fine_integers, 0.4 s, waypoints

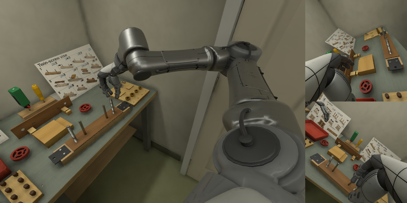R 574 -239 1120, 0 0 -100, 94 35 0, 21, tips 15 32 135, 25 69 136, 6 69 135, -11 44 71. L 736 256 1026, -4 -15 -99, -64 76 -9, 104, tips 7 24 126, 25 -127 126, 6 -126 126, -11 -127 123. Base. Head -41 40. Camera 119 -55 1476, 58 -50 -65, -65 -76 0
57393,-23935,112003,-17912,-25751,-40,2082,1546,3210,13474,2534,6912,13565,647,6911,13526,-1071,4373,7117,73621,25576,102599,10388,-28667,1903,10370,708,2416,12626,2503,-12662,12627,632,-12640,12641,-1149,-12708,12282,0,0,0,-7107,7006

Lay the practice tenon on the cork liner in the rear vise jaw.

57463,-23916,111958,-17905,-25746,-37,2073,1554,3157,13447,2518,6960,13552,645,6908,13524,-1073,4372,7125,73682,25594,102543,10394,-28672,1887,10370,726,2400,12637,2499,-12698,12625,634,-12623,12646,-1152,-12705,12288,4032,4749,-2263,-7083,7011
